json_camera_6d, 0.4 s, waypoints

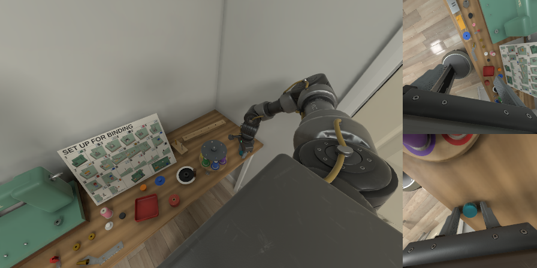R 241 112 893, 0 68 73, -14 -72 68, 45. L -425 179 194, 0 68 73, -1 -73 68, 110. Base. Camera 746, 0 -68 -73
{"right": {"position": [0.241, 0.112, 0.893], "rotation": [-0.990, 0.105, -0.099, -0.144, -0.722, 0.676], "gripper": 0.045}, "left": {"position": [-0.425, 0.179, 0.194], "rotation": [-1.000, 0.008, -0.008, -0.011, -0.733, 0.681], "gripper": 0.110}, "base": [0.000, 0.000, 0.000]}

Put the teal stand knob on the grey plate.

{"right": {"position": [0.241, 0.112, 0.893], "rotation": [-0.990, 0.105, -0.098, -0.144, -0.722, 0.677], "gripper": 0.018}, "left": {"position": [-0.425, 0.179, 0.194], "rotation": [-1.000, 0.008, -0.008, -0.011, -0.732, 0.681], "gripper": 0.110}, "base": [0.000, 0.000, 0.000]}
